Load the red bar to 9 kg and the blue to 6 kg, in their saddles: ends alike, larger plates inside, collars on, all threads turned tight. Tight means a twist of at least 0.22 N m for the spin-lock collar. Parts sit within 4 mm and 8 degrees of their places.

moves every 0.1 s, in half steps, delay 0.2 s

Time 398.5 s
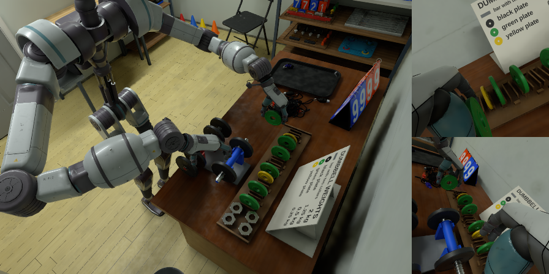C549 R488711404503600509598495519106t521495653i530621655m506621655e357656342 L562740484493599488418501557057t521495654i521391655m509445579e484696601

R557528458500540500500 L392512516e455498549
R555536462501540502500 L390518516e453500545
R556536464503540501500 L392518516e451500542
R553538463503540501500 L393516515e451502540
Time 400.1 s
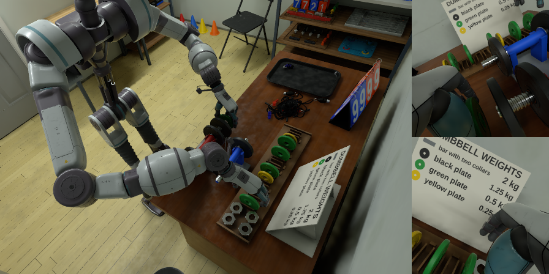C549 R524736381508599511582500443106t521495653i530621655m506621655e386676357 L507750491492599489418500557057t520495654i521391655m509444579e457697624

hold
R499502498 L500498500
hold
R500502500 L499498498
hold
L500498500
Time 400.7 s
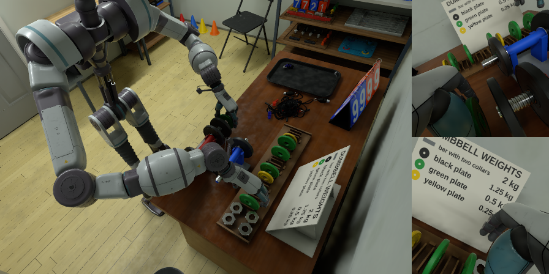C549 R524737380508599511582500443106t521495653i530621655m506621655e386676357 L507750491492599489418500557057t520495654i521391655m509444579e457698624

hold
Rt501499500i499501500m500495499
Rt500497500i496504500m500471492
Rt500494499i493506499m501443468
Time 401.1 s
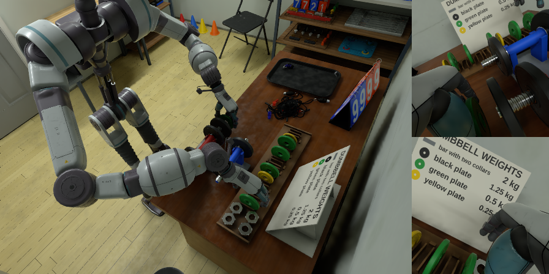C549 R524737380508599511582500443106t521494653i530622655m506620655e386676357 L507750491492599489418500557057t520495654i521391655m509444579e457698624

Rt500493499i493506498m502445449
Rm502467450
hold
Rm501497489
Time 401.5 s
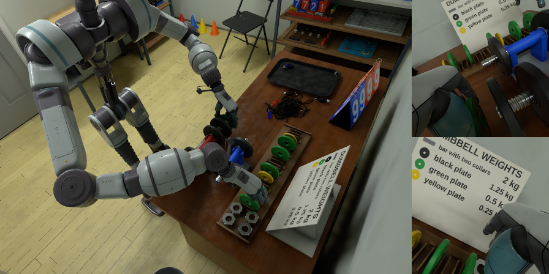C549 R524737380508599511582500443085t521487652i522629653m508557605e386676357 L507750491492599489418500557057t520495654i521391655m509444579e457698624

Rm500499496
Rt500505501i500499500 L499496498
R499508503i500496501m500500499 L495494494
R499520503502502499500t500505501 L487492487498502501500
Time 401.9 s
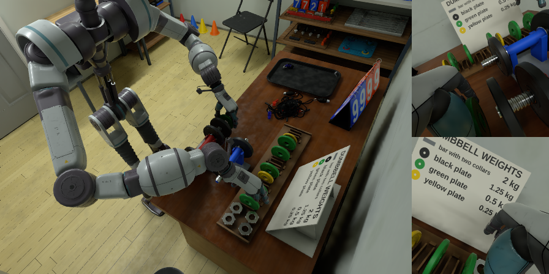C549 R524737380508599511582500443085t521486652i522629653m508554594e386676357 L507750491492599489418500557057t520495654i521391655m509444579e457698624

R500540504502504499500t500504500i500494501 L480494478
R502552504502504499500t500505501i500492502m500500499 L480494472
R502552504500502500500t500501500i500497501m501500500e504518513 L483496475
R501544502t500501500m501500500e504512509 L488496479
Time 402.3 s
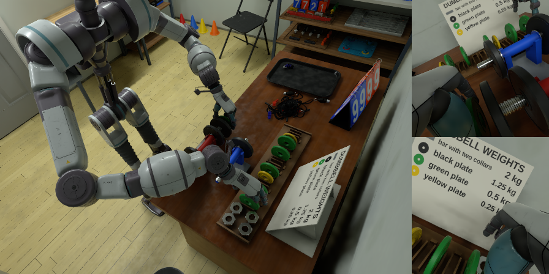C549 R524743381508599512581500442075t522494653i522623654m508554593e386679358 L504750488491599488419500558057t520495654i521391655m509444579e457700622

R498538501m500500501 L488496484
R497538504m499500500 L485496483
R500528500t500499500 L482496478t505459495i505540495
R501522497t500501500 L477496471
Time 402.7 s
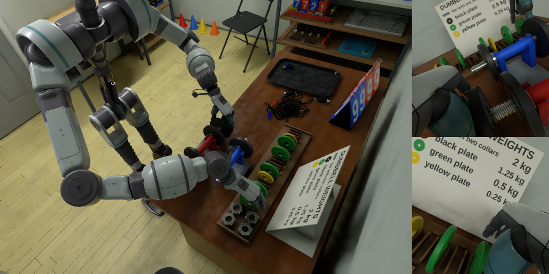C549 R524752382508599512581500442072t522495653i522622655m509554593e386682360 L501750484492599488418500558057t518495653i520391655m509444579e456704618

R498514496t500505500i500496500 L474496466
L472494465
Rt500504500 L476494469
Rt500505500i500497500 L482498478t506466497i504533497
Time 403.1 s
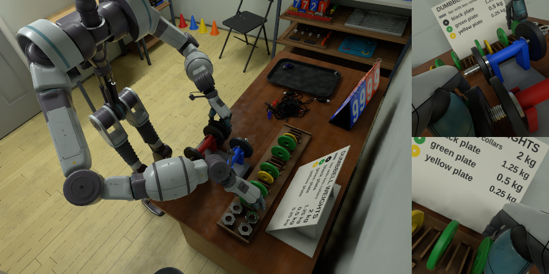C549 R524756382508599511581500441068t522498653i522619655m508554593e386685362 L498750479491599488418500558057t517495653i520391655m509444579e455708614

Ri500496500 L489498487t502487500i501513500
Rt500504500 Lt499500500i500499500
Rt499499500i499497500 Lt499500500
R500500500i499497500 Lt499501500
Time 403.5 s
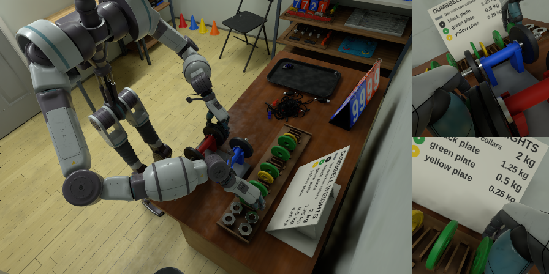C549 R524756381508599511581500441061t522503653i522614655m508554593e386684362 L495750475491599488418500558058t518496653i520390655m509444579e454712610

Rt500499500 Li501500500
Ri500502500 Lt501502500i500498500
Rt501513501i501489501m500500498 Lt502506500i500493500m500501503
Rt501529499i502473499m500499496 Lt504509500i501489500m500502508
Rt502542496i504459496 Lt505507500i502490499m500502509
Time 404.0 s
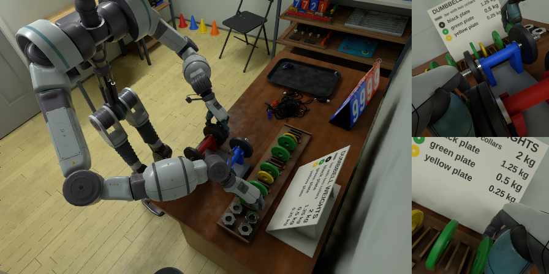C549 R524756381508599511581500441059t521503654i521612655m508554592e386685362 L495750475491599488419500558064t517500653i520386655m509444579e454712609

Rm501500496 Lt505504500i502496500m500501509
Rt502541495i504460495m501500496 Lt504501500m500500506
Rm500500496 Lm500499504
Rm500500496 Lt503500500i500502500
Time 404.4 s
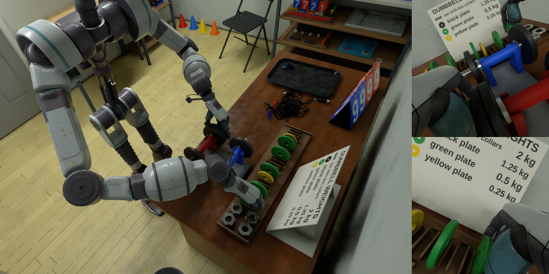C549 R524756381508599511581500441056t521506654i521610655m509554588e386685362 L495750475491599488419500558075t520507653i521376654m509446590e454712609

Lt503499501
Rm500500496 Li501502500
Lt502498501
Rm500501497
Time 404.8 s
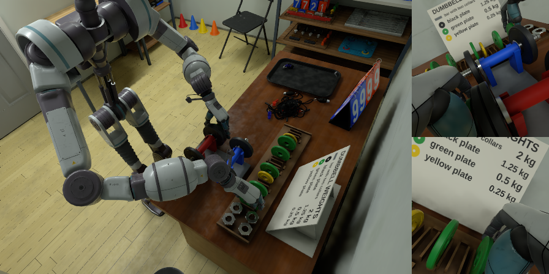C549 R524756381508599511581500441056t522506654i521610655m509554583e386685362 L495750475491599488419500558075t522508653i521378654m509445592e454712610

L499498498i500501500
L500488500t501497500
Rm500501499 L501476502
L504458504t501497500
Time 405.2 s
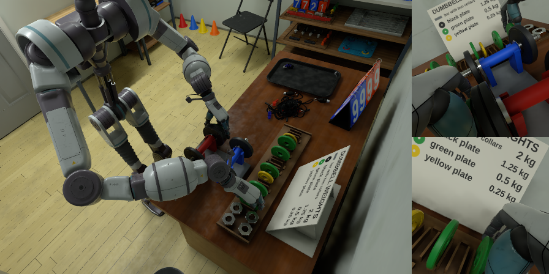C549 R524756381508599511581500441056t522506654i521610655m509555580e386685362 L495749475491599488419500558074t522506653i522379654m509445592e454712610

R500498500 L507444505
R500488500 L526432503t499500500e543478497
R500476500 L547432499t499501500
R502456499 L573446491t499502500
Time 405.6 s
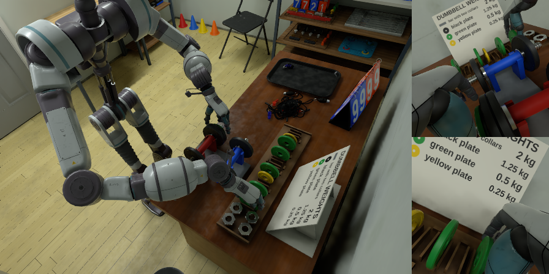C549 R524756381508599511581500441056t522506654i521610655m509556579e386685362 L496740476492599488419500558071t523504653i522379654m509445592e457710610

R496440497 L593468481t499501500
R473432491e477468471 L605486477
R447432484e452464461 L607496474
R421448479e427470460 L607504472
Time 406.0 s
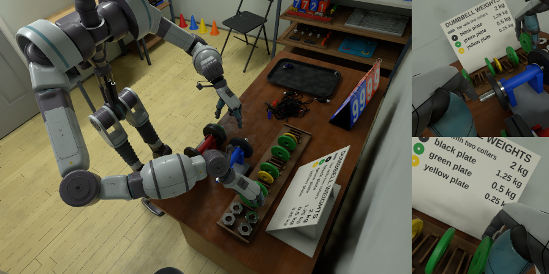C549 R523745381509599511581500441056t522506654i521610655m509556579e384680358 L515730473491599488419500558072t522505653i522379654m509445592e471706603

R403466479e411476464 L606508470
R392482480e401476466 L606512470501500497500
R390492485e397476473 L604516471
R392498493e398478479 L607518472
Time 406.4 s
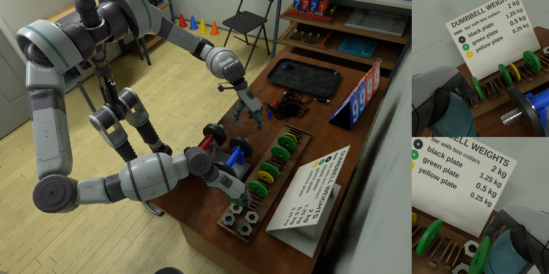C549 R507738377509599511581499441056t522506654i521610655m509556579e372676352 L535731468491599488419499558072t521505653i522379654m509445592e478706596

R391502500e401478484 L607518472
R390510512e404480491 L605520473
R393514522e411480495 L604520471
R401514538e420484500 L599516471
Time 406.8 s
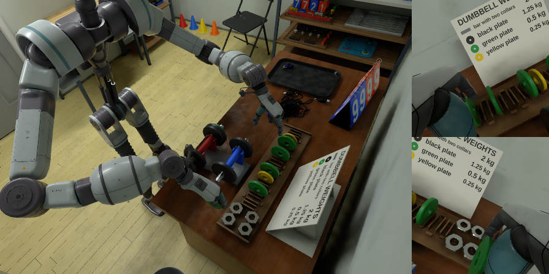C549 R484738376509599511581499441056t522506654i521610655m509556579e351672348 L557735462491599489419499558072t521505653i522379654m509445592e486705584

R405518551e430490503 L588520475
R416518566e446498509 L564514482
R429518577501500502500e462508510 L541510489
R441518589e482522513 L518506496
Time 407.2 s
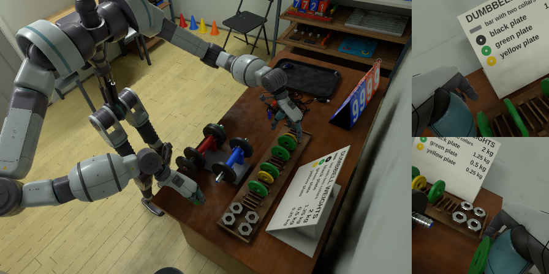C549 R464742384509599511581499441056t521506654i521610655m509556579e333669348 L577738456491599489419499558072t521505653i522379654m509445592e493703571

R452520597e496534515 L504506500
R469514596e511540517
R480512586e519542520
R487508564e519534515
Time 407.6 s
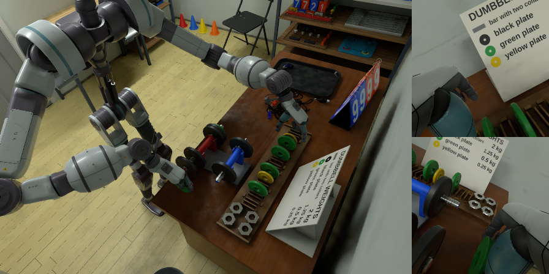C549 R452746405509599511581499441056t521506654i521610655m509556579e328675351 L580739455492599489419500558072t521505653i522379654m509445592e495702567

R492504542
R497500521
hold
hold
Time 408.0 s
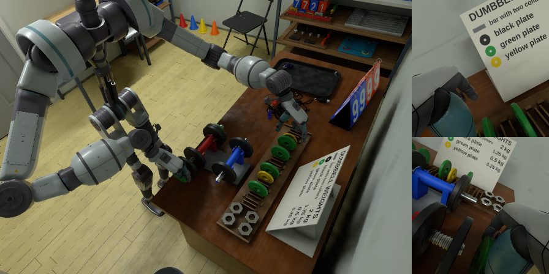C549 R450748415509599511581500441056t522506654i521610655m509556579e331681354 L580739455492599489419500558072t521505653i522379654m509445592e495702567

Rt501540495i505459495 L500500500500502500500
hold
hold
R510498506 L496508504
R520498514498500501500 L492520506500498500500
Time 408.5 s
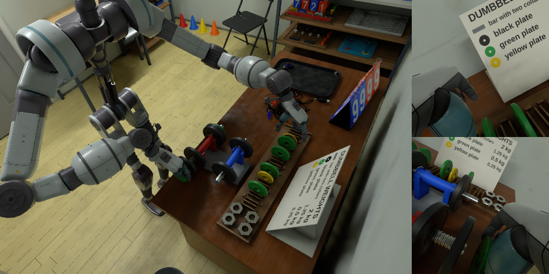C549 R450748415508599512581500441056t521506654i522610655m509556579e331681354 L580739455492599489419500559072t521505653i522379654m509445592e495702567

R525496523 L490538507
R522496527498500501500 L492550506500498500500
R518496522 L496550504
R514496520 L496542500
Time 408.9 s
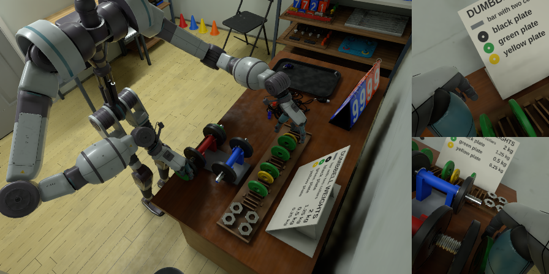C549 R453748417508599511581500441056t520506654i522610655m509556579e335684355 L579743456492599489419500558072t521505653i522379654m509445592e493704568

R515496522 L497536499
R520496528t505541495e536518509 L500536500
R527496536e544522512 L501530502
R529498541t509541495i504460495e546526517 L501524502t500498500i500503500
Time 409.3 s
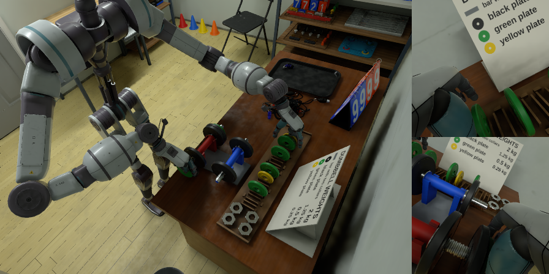C549 R456748422508599510581500441056t516506653i521610655m509556579e342689358 L578753456492599489418500558072t521505653i522379654m509445592e490707568

R524498535e537522517 Lt500495500i500506500
R517500525t506531498i503470498 L501506502i500506500
R509500513t500511500i501490500 Lt500496500i500506500
Rt498500500i501500500 Lt500496500i500506500
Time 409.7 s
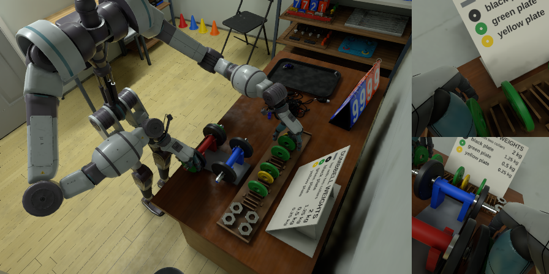C549 R461748428508599510581500441057t519506653i521610655m509556579e348693360 L578757457492599489418500558068t522503653i522383654m509445592e490708567

Rt498499500i500501500 Lt500496500i500506500
Lt500496500i500501500
Rt499500500i500500501 Lt500494501i500508501
Rt500498500i501502500 Lt500478500i501523500m500500497
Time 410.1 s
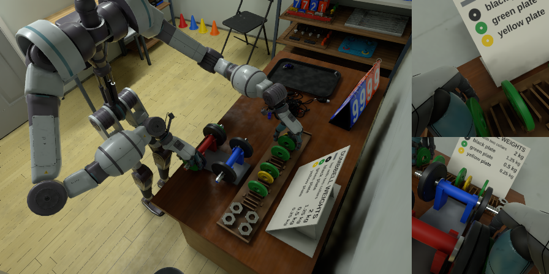C549 R462748430508599510581500441060t517503653i521612655m509556579e350694361 L578758457492599489418500558060t522498653i522389654m509445592e490708567

Rt501492500i500507500m500499504 Lt501463498i503538496m500501496
Rt503491500i501510499m500500507 Lt502458496i504542494
Rt504494500i501510499m500500507 Li505542494m500500496
Ri501503500m500500507 Lt502458495m500500496
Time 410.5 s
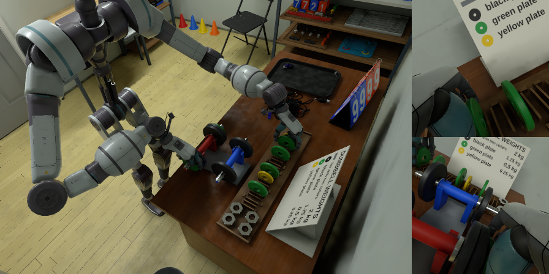C549 R462748430508599510581500441065t517500653i521615655m509555580e350694361 L578758457492599489418500558057t521496654i521391655m509446590e490708567

Rt503500500i500499500m500500503 Lm500500496
Rt502502501i499496501m500499506 Lm500500496
Rt502509502i500490502m500499502
Rt501516502i500484503m500500497 Lm500500496
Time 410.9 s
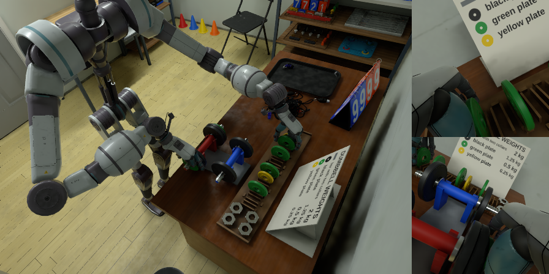C549 R462748430508599510581500441075t520494653i522623655m509555588e350694361 L578758457492599489418500558056t521496654i522391655m509446585e490708567

Rt501519501i501482502m500500496
R501498502t501514501m500500496
R500486500t501504500i501496500m500500496 Lm500499498
R499470498t501499500i500501500
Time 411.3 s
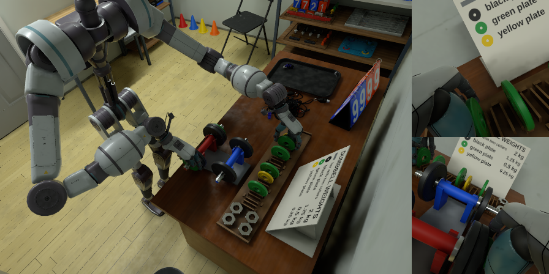C549 R462748429508599510581500441058t520505655i521611657m509554587e350694361 L578758457492599489418500558056t521496654i522391655m509446580e490708567

R497450495t501497500i500503500m500500496
R498438492t501497499i500503499m500500497e510476484
R509424487t501491499i500508498m500500508e523468480
R527416478m500500508e534466479 L500498500
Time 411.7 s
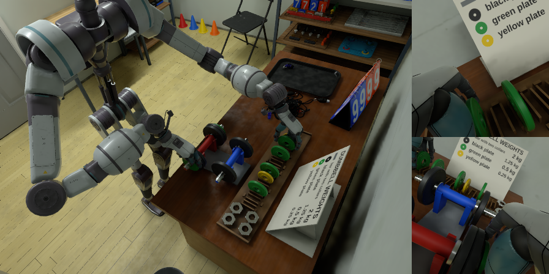C549 R462741429508599511581500441061t521503655i521614657m509555583e351691359 L578758457492599489418500558057t521496654i522391655m509445579e490708567

R552416470m500500508e549466482 L500488500
R574428464m500500504e558470487 L500474500
R591444458e563474491 L502456499
R597460457e563478496 L498442501
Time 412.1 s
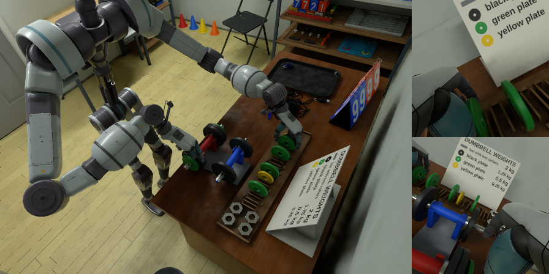C549 R467726425508599510581500441072t522495654i521620655m509554590e356686356 L578757457492599489418500558057t521496654i522391655m509445579e490708568

R600476455502500499500e561484501 L484426503
R602488454e561490506 L468416507
R603504456e559496511 L441430511
R603516456e556500515 L417454517
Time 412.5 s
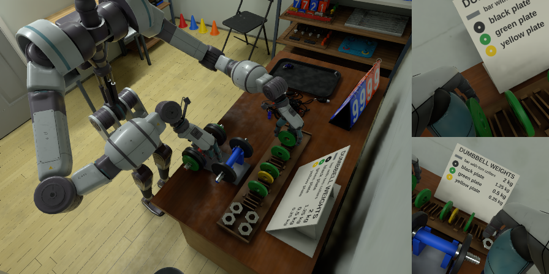C549 R490717415507599511581501441072t522495654i521621655m509554593e373680355 L576744457492599489418500557057t521496654i522391655m509445579e492704571

R601526457e554502520 L402482519
R600536458499498498500e554506523 L398508519501502502500
R596546459e553510525 L400530518
R592554461500500496500e551512526 L404542518
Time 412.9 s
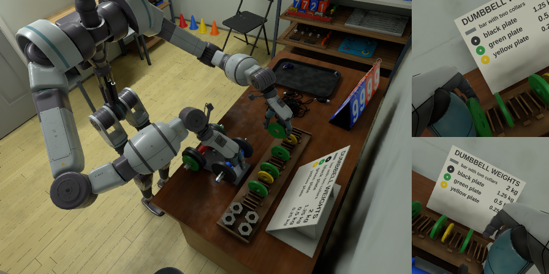C549 R508720407507599512581502441072t522495654i521621655m509554593e383680358 L562736460493599488418501557057t521496654i522391655m509445579e488705579

R585558465 L417546517
R574554468 L430542512498502501500t503458496m500499500
R551542477 L451530509
R530530485 L470520506
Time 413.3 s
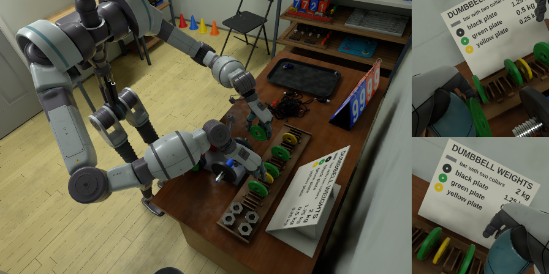C549 R528730399507599513582502442072t522495654i521621655m509554593e394682363 L542745463492599489419500558057t521496654i522391655m509445579e478710588

R513516494 L486508503
hold
hold
hold
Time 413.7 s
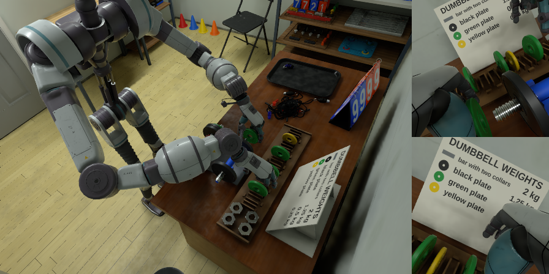C549 R536736396508599512582501442072t522495654i521621655m509554593e399683367 L535750464492599488419501559057t521496654i522392655m509444579e473712592

R496512502 L492498493503496501500
R495524503 L486496485502494499500
R495544503498500501500 L480496478502494499500
R495554503e496516511 L483496479
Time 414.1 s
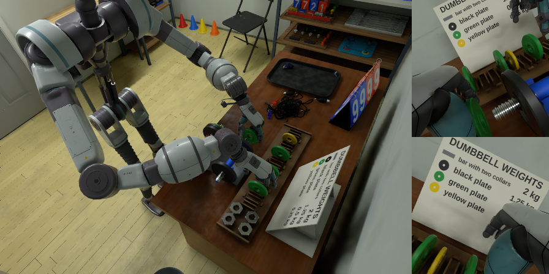C549 R536737396508599512581500442072t522495654i521621655m509554593e399684367 L535750464492599489418500558057t521496654i522392655m509444579e473712591

R497554504e496516511 L485496478t504458495
R498544501e495514509 L488496481
R498540501e498516510 L485496478
R498538501e498514510 L480496474
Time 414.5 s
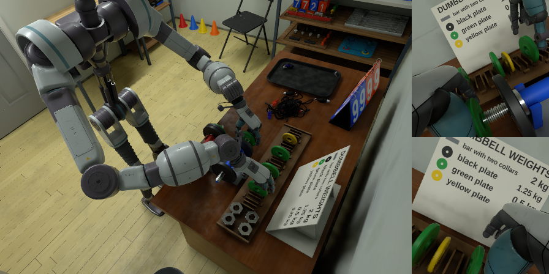C549 R535747396508599511582500442072t522495654i521621655m509554593e398687369 L531750460493599489417500556057t521496654i522392655m509444579e471715587

R500530500e499512507 L475498463
R501522497i500498500e498508505 L478498464
R500514500t500504500i500495500 L481498471
L488500481t503468498i503531497
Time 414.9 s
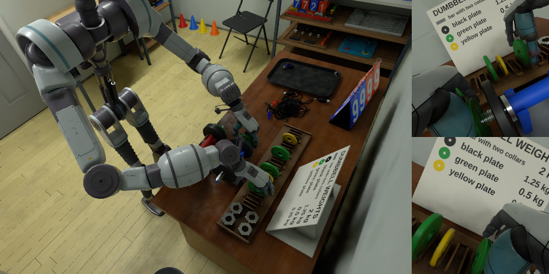C549 R535754397508599511581500442072t522495654i521621655m509554593e398690371 L528750455493599489417500556058t522496654i522392655m509444579e471717582

Ri500496500 L493502490t501489500i501511500
Rt499503500i500496500 Lt500501500i501500500
Rt499503500i500496500 Li500499500
Ri500496500
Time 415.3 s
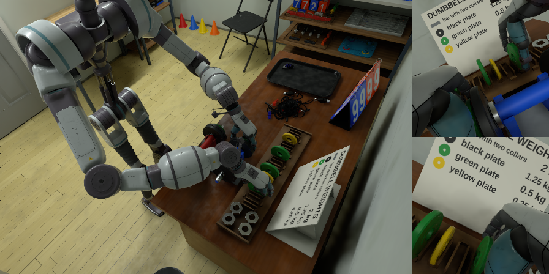C549 R535756397508599511581500442066t522498654i521615655m509554593e398691372 L525750451493599489417500556058t521497653i521392655m509444579e470719578

Rt500503500i500501500 Lt501500500i500499500
Ri500501500 Lt501502500i500497500
Rt500502500 Lt501506500i501491500m500501504
Rt500504500i500493500 Lt501509500i501487500m500502508
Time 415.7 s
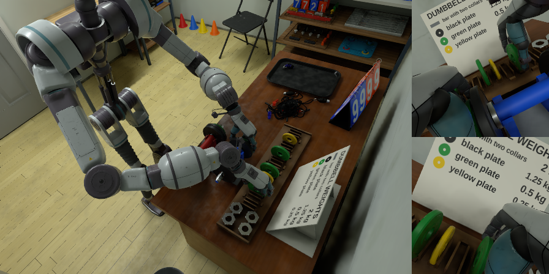C549 R535756396508599511581500442061t521502654i521612655m509554593e398691372 L525750450493599489417500556062t520499653i521390655m509444579e470719578

Rt501520500i502477500m500500497 Lt501508500i501488499m500502509
Rt502535498i503463497m500499496 Lt502506500i501493499m500500509
Rt502540497i504460496 Lt501500500i501499500m500500507
Rt502542495i504459494m500500496 Lt500492502i500508502m500500504
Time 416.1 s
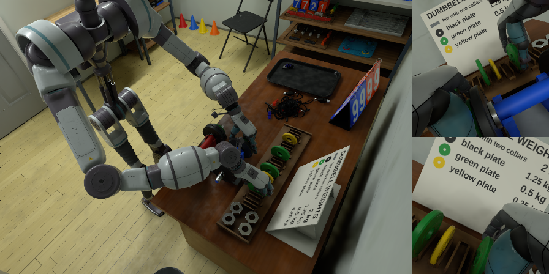C549 R535756397508599511581500442058t521504654i522610655m509554592e398691372 L525750450493599489417500556076t521508653i521376654m509446586e470719578

Rm500500496 Lt501478504i501522504m500500498
Rt502542495m500500496 Lt501466503i501535503m500501496
Rm500500496 Lt502461500i503539500
L499498498t502470500i503528500m500500496
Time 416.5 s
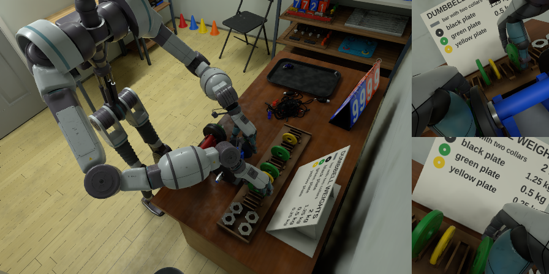C549 R535756397508599511581500442056t521505654i521609655m509554586e398691372 L525750450492599489417500556061t521499655i521388657m509446591e470719578

Rm500500496 Lt502479500i502520500m500500496
Lt501485501i501514501m500500496
Lt501488501i501511501m500500496
Rm500501498 Lt501491501i501507501m500500496
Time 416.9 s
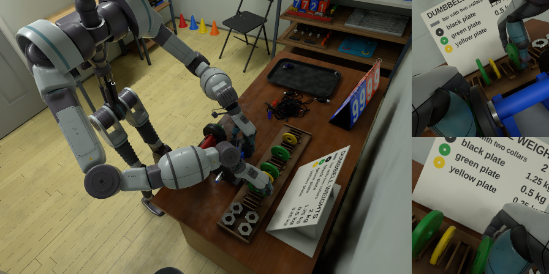C549 R535756397508599511581500442056t521505654i521609655m509554582e398691372 L525750451492599489417500556057t521496655i522390657m509446586e470719578

Lt501493501i501505501m500500496
L499496498m500499497
L500486500
L501474502t501489501i501510501m500498499
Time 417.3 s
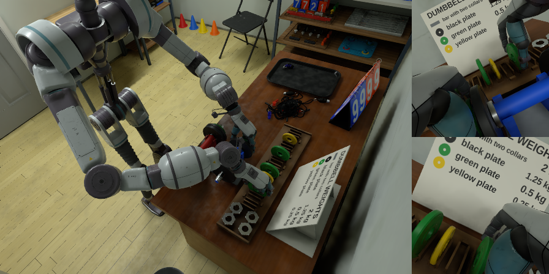C549 R535756397508599511581500442056t521505654i521609655m509555579e398691372 L525750451493599489417500556059t521497655i521389657m509446581e470719578

L504454503t501487501i501512501
L507440505t501486500i501513500m500499499
L521428510
R500498500 L539432516t500491500i500505500e540468505
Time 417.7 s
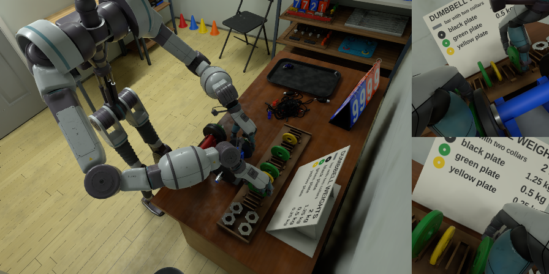C549 R535756396508599511581500442056t521505654i521609655m509555579e398691372 L525746451492599489417500556058t521496655i522390657m509445579e472718578

R500488500 L568450520500502500500t500519497i499479497m500501514e544464507
R500474500 L592476524i499477498
R500456500 L605500522
R497440495 L606510521498502501500t500507499i500495499
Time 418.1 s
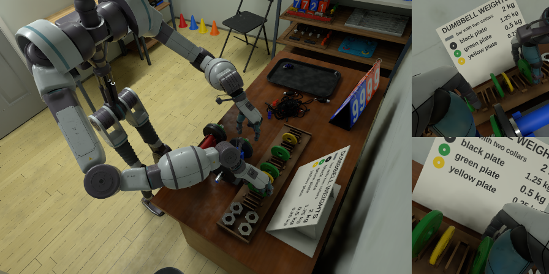C549 R535756396508599511581500442056t521505654i521609655m509555579e398690372 L533732454493599489417500556046t522488655i522396657m509445581e479712579

R482426478 L604520520
R463426460e464466455 L604526520
R442436446e443464448 L603530518499500498500
R425454439e425468448 L600532518
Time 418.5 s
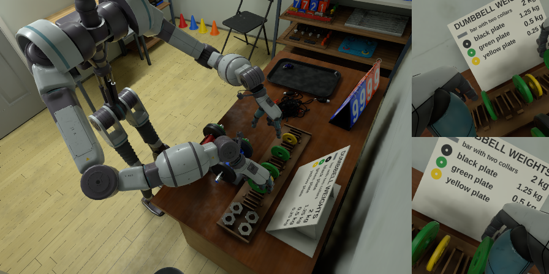C549 R534745395508599511581500442056t521505654i521609655m509555579e396687368 L555734458491599489418499557073t522506653i522379655m509445592e486707578

R414466438e411472450 L593530517499502498500
R408474445e405474456 L581528516
R401484457500498500500e401478462 L559520511
R395492474e397480468 L537512506
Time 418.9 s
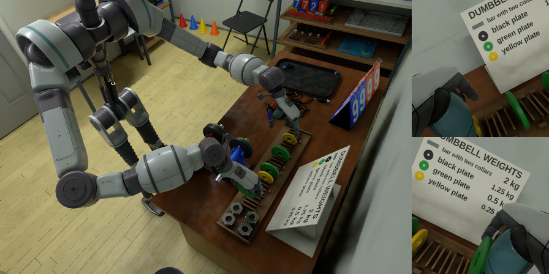C549 R517735382508599511581499442056t521505654i521609655m509555579e377680356 L578740462491599489419499558073t522506653i522379655m509445592e492703573

R393506495e402486477 L513508503
R399516516e413494487 L503502501
R417532545e435508499
R439546566e461522511
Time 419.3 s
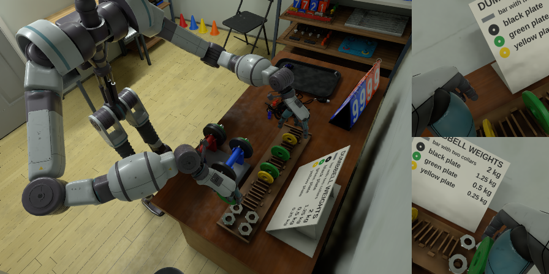C549 R499734377509599511582499442056t521505654i521609655m509555579e361677351 L585743463491599488419500558073t522506653i522379655m509445592e494702571

R466552575e488532517
R484548568
R496538551
R501520533
